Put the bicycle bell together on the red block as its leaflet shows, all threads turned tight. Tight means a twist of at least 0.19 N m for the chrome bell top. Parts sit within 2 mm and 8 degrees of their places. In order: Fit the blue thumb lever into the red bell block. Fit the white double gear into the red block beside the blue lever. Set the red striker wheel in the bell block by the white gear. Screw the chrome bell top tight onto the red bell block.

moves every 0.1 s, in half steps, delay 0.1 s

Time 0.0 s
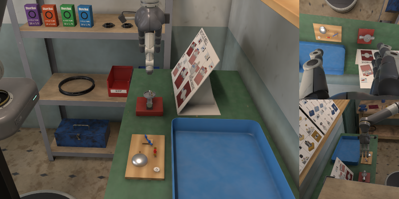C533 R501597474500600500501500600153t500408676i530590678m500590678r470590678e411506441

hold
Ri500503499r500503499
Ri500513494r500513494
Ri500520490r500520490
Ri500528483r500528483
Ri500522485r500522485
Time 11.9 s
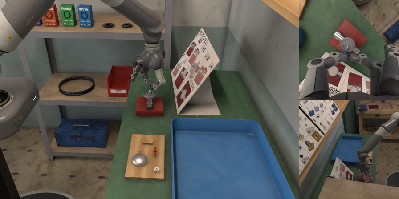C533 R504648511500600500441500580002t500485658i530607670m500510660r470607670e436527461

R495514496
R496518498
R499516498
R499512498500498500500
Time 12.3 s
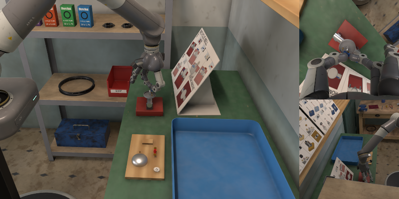C533 R503651510500600500441500580002t500485658i530607670m500510660r470607670e436528461

R499508498
R500506500
R500506500
R500506500
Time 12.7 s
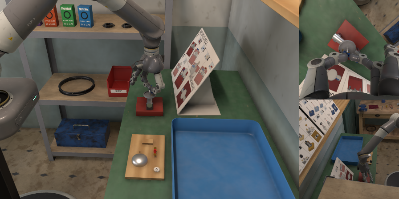C533 R503653510500600500440500580002t500485658i530607670m500510660r470607670e437529461

R500508500
R500508500
R500506500
R499504498
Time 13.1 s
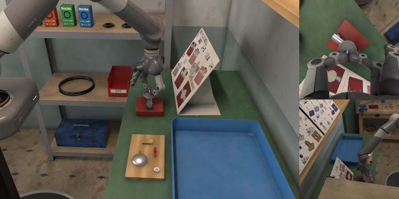C533 R503654510500600500440500580002t500485658i530607670m500510660r470607670e438529461

R499504498
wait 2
R500500500
hold
Rt500503499i500499500m500497499r500499500
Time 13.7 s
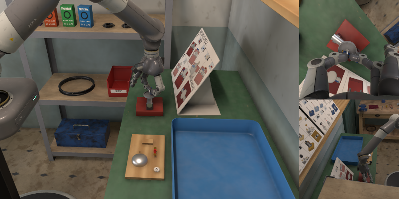C533 R503655510500600500440500580002t500485658i530607670m500510660r470607670e438530461

Rt500501500m500499500
R500498500t500499500i500501500m500501500r500501500
Rt500497500m500502500
Rt500496500m500504500
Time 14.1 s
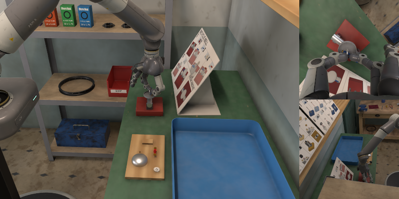C533 R503655510500600500440500580003t500485658i530608670m500511660r470608670e438530461

Ri500506495m500505500r500506495
Ri500507495r500507495
Rt500505500i500516487m500496500r500516487
Rt500506500
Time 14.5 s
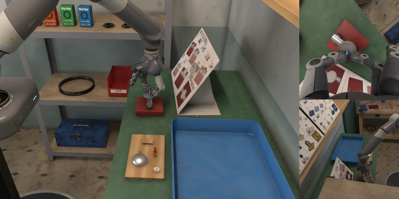C533 R503655510500600500440500580010t500482658i530613666m500515660r470613666e438530461

hold
Rt500502500m500495500
Rt500501498i500501500m500497498r500501500
Rt500503497i500496504m500495496r500496504
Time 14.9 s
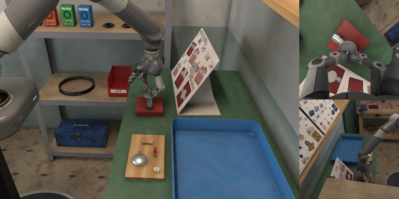C533 R503655510500600500440500580002t500486659i530624657m500511661r470624657e438530461

Rt500505496i500493506m500493495r500493506
R500500500500492500500i500493506r500493506
R500500500500484500500i500492506m500492496r500492506
R500500500500482500500i500492506r500492506
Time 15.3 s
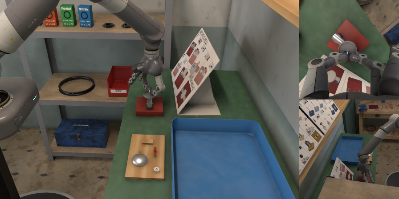C533 R503655510500600500437500577002t500485658i530618663m500511660r470618663e438530461

R500498500500482500500i500492506r500492506
R500498500500482500500i500492505r500492505
R500500500500482500500t500504498i500495503m500494497r500495503
Rt500501499i500501499m500498499r500501499
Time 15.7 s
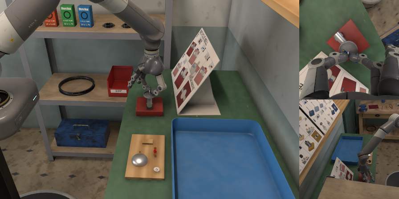C533 R503655510500600500426500568002t500485658i530608670m500511660r470608670e439530460

Rt500499500i500506496m500501500r500506496
Rt500497500m500502500
Rt500496500i500503498m500504500r500503498
Rt500495500m500505500
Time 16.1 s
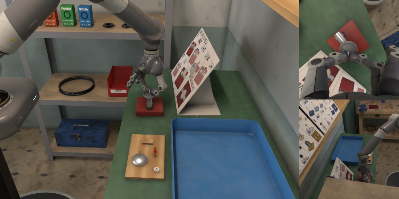C533 R503655510500600500424500565004t500485658i530612667m500511660r470612667e439530460

hold
Rt500495501m500505501
hold
Rm500503501
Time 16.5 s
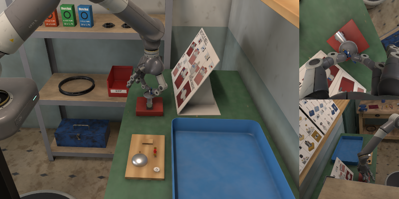C533 R503655510500600500424500565012t500481658i530612667m500516660r470612667e439530460

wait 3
R499498498m500501501
R499492498t500499501
R500482500t500500501i500501499r500501499
R499474498500502500500t500502500i500506495m500499500r500506495
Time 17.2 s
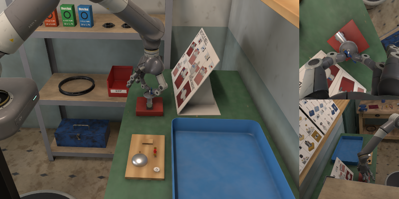C533 R503654510500600500424500566015t500479658i530612667m500518661r470612667e439529459

R500468486500516500500t500502499i500509493m500499499r500509493
R501464468500536500500t500504499i500511491m500496499r500511491
R504470446500558500500t500502498i500506495m500496498r500506495
R502482428500576500500t500503500i500504497m500498500r500504497
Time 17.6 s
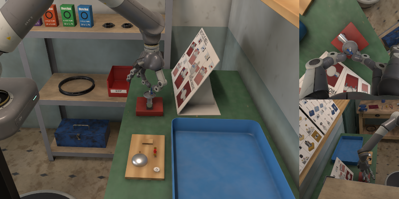C533 R503647507500600500434500575013t500481658i530621660m500516660r470621660e435525457

R502490421501592502500t500501499i500501500m500498499r500501500
R502492421500600500500t500501501i500501499m500500501r500501499
R503494422500602500500t500501499i500499501m500498499r500499501e477480498
R501496423500602500500t500499500i500501499m500501500r500500499
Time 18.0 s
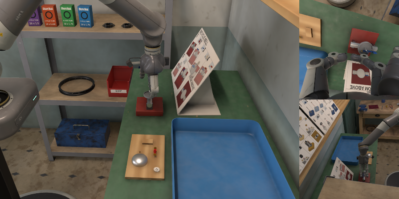C533 R504644490500600500497500600008t500483658i530624657m500514659r470624657e430520454

R503498422500602500500t500501500
R502500421498602501500m500501501
R502500421498602501500r500501499
R502500421500602500500r500500501
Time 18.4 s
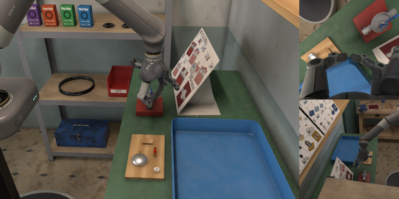C533 R505644472500600500570500572008t500483658i530625657m500514660r470624657e426517453

R503502422500602500500r500500501
R501504423500602500500r500500501
R501506423500602500500
R502506421500602500500
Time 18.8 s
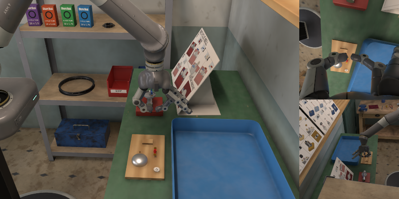C533 R505644455500600500600500499007t500484658i530625656m500514660r470625657e426516452

R502506421500602500500e511510510
R503508422500602500500r500502498
R502510425498602501500
R502514421498600501500
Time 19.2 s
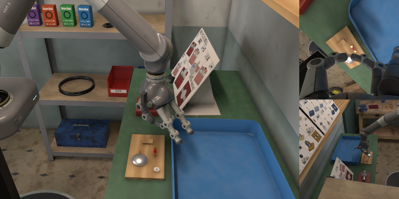C533 R506646438500600501569500427007t500484658i530625656m500514660r470623659e428518453

R503516422499592498500r500503497
R502520425499584498500
R502528428500564500500
R503538434500544500500
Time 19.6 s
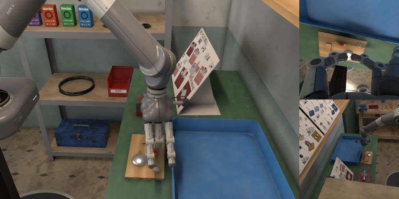C533 R507649420500600500503500400007t500484658i530625656m500514660r470622659e434523454

R503548456499522498500
R499552479497506499500
R497544495
R500530500
